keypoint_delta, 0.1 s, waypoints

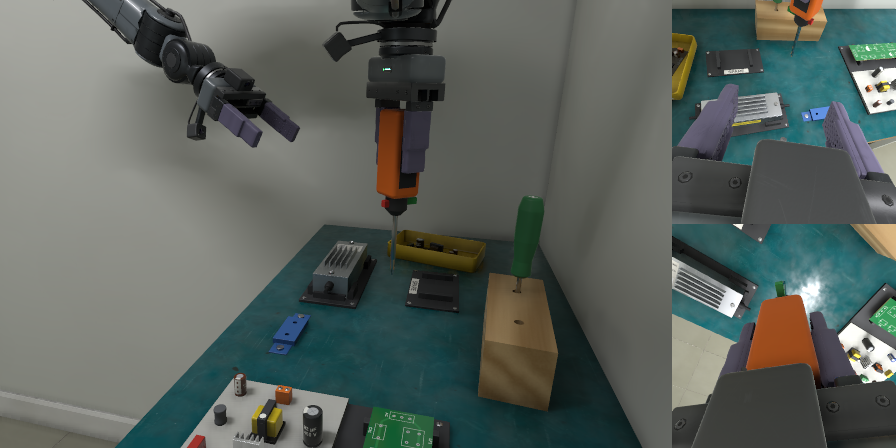R 82 93 582, 0 100 0, 47 0 -88, 46. L -97 79 725, 73 50 -47, -54 -1 -84, 80. Base. Camera 326, 0 30 95, 100 -2 0

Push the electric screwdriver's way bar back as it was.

R566490440526499497473499502 L500500500500501500500501501 B500500500
